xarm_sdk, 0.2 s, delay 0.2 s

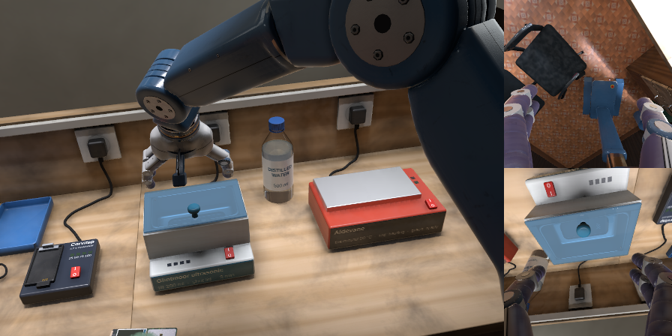R 685 -369 188, 34 -33 -88, 75 66 4, 114, tips 0 -66 145, 12 65 147, -12 64 147. L 547 225 291, 0 0 -100, 0 -100 0, 126, tips 0 75 145, 12 -74 147, -12 -74 147. Camera 202 72 623, 51 -65 -56, -81 -59 -6
right.set_servo_cartesian([684.8, -368.9, 187.8, 177.3, 27.8, 130.1])
right.set_gripper_position(769)
right.move_thumb(0.0, -66.4, 145.2)
right.move_index(11.5, 65.1, 146.5)
right.move_middle(-11.5, 64.4, 147.0)
left.set_servo_cartesian([546.6, 225.1, 290.5, -180.0, 0.2, 0.0])
left.set_gripper_position(850)
left.move_thumb(0.0, 75.2, 145.4)
left.move_index(11.5, -74.1, 146.5)
left.move_middle(-11.5, -74.1, 146.5)

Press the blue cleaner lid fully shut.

right.set_servo_cartesian([676.3, -360.7, 169.8, 177.3, 27.8, 130.1])
right.set_gripper_position(771)
right.move_thumb(0.0, -66.7, 145.2)
right.move_index(11.5, 65.6, 146.1)
right.move_middle(-11.5, 64.4, 146.9)
left.set_servo_cartesian([546.6, 225.0, 290.5, -180.0, 0.1, 0.0])
